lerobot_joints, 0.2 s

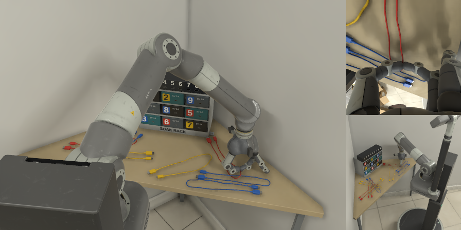R joints 12 65 -39 88 34 53 -18, 518 -387 24, -4 -3 -100, 40 -92 1, 0, tips 0 -12 158, 30 105 172, 0 8 160, -30 102 174. Torso joints 813. Base. Camera -419 -239 955, 80 10 -59, 12 -99 -1
{"j1.pos": 12.0, "j2.pos": 64.9, "j3.pos": -39.2, "j4.pos": 88.4, "j5.pos": 34.2, "j6.pos": 53.0, "j7.pos": -17.6, "grip.pos": 0, "thumb_x.pos": 0.0, "thumb_y.pos": -12.2, "thumb_z.pos": 158.0, "index_x.pos": 30.3, "index_y.pos": 104.8, "index_z.pos": 172.4, "middle_x.pos": 0.0, "middle_y.pos": 8.1, "middle_z.pos": 160.4, "ring_x.pos": -30.3, "ring_y.pos": 101.8, "ring_z.pos": 174.1, "t1.pos": 813.2, "forward.pos": 0.0, "left.pos": 0.0, "turn_left.pos": 0.0}

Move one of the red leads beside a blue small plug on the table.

{"j1.pos": 8.8, "j2.pos": 60.8, "j3.pos": -41.1, "j4.pos": 91.7, "j5.pos": 32.7, "j6.pos": 53.2, "j7.pos": -16.2, "grip.pos": 0, "thumb_x.pos": 0.0, "thumb_y.pos": -5.5, "thumb_z.pos": 154.0, "index_x.pos": 30.3, "index_y.pos": 107.7, "index_z.pos": 170.7, "middle_x.pos": 0.0, "middle_y.pos": -2.5, "middle_z.pos": 154.5, "ring_x.pos": -30.3, "ring_y.pos": 107.6, "ring_z.pos": 169.8, "t1.pos": 813.4, "forward.pos": 0.1, "left.pos": 0.0, "turn_left.pos": 0.0}
